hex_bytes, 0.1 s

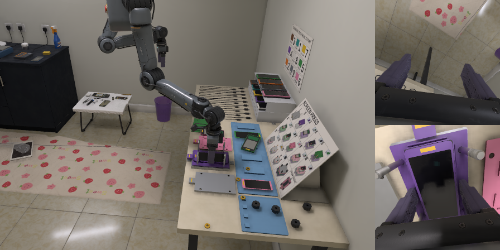R 136 788 1045, 0 100 -1, 8 1 100, 78. L -158 634 1876, 0 100 0, -27 0 96, 94. Base. Camera 828, 2 52 86, 100 -3 0

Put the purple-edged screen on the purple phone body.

7FB7FE7F4800800800187800800800800800800000800800800
